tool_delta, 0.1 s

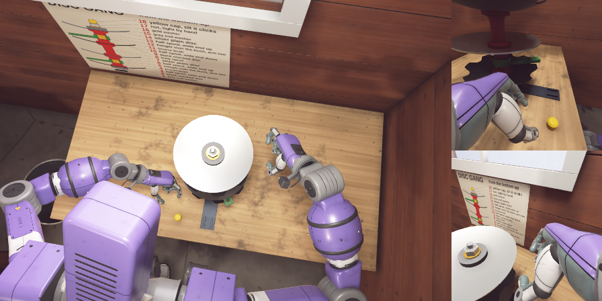R 113 969 248, -46 89 2, -2 -3 100, 31, tips 16 15 107, 16 79 107, 6 44 75, -10 40 66. L -191 1279 169, 20 82 -54, -94 0 -35, 28, tips 14 -17 124, 15 -76 125, 6 -44 75, -10 -40 66. Base. Camera 1349, 0 97 26, 100 0 0

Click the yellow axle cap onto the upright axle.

R500500500500500500501t500500500i500500500m500500500r500500500 L506501512500500500499t501499500i500501500m500500499r500500500 B500500500
